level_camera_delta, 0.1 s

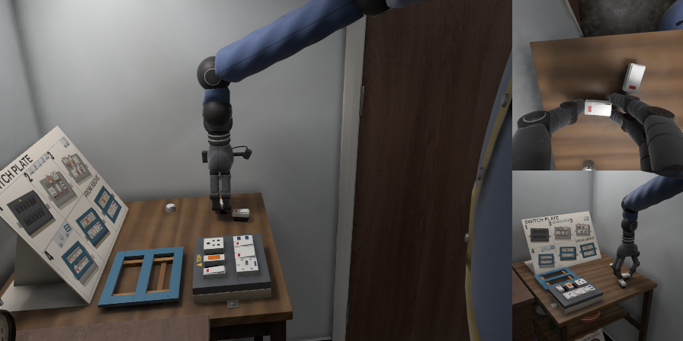R -107 535 1087, 1 100 1, -4 1 -100, 39, tips 0 -31 176, 15 30 178, -15 31 178. Base. Camera 567, -1 38 93, 100 3 0

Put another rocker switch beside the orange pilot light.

R499477498500499501485t500506499i500496499m500494499 B500500500
